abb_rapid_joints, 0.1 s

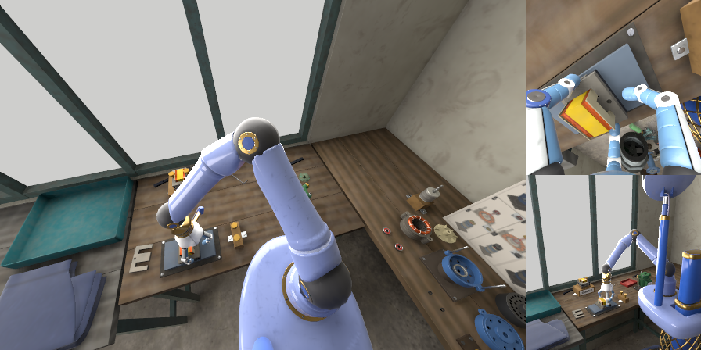R joints -22 48 51 114 -53 46 -113, 252 371 46, -2 0 -100, -78 -62 1, 80, tips 0 -61 146, 20 12 142, -50 32 147. Torso joints 538. Base. Camera 15 143 756, 61 -7 -79, -11 -99 0
MoveAbsJ [-22.0,47.9,51.4,114.3,-52.7,45.6,-113.3], vmax, fine, tool0;
g_MoveTo 79.6;
Set_thumb [0.0,-60.7,146.3];
Set_index [20.2,11.6,142.2];
Set_middle [-50.2,32.0,146.6];
Set_torso [538.4];
Set_base [0.0,0.0,0.0];

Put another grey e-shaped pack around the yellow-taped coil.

MoveAbsJ [-21.8,47.8,51.4,114.6,-52.9,45.2,-113.2], vmax, fine, tool0;
g_MoveTo 64.6;
Set_thumb [1.0,-44.2,145.8];
Set_index [20.1,11.5,142.3];
Set_middle [-34.2,11.9,144.1];
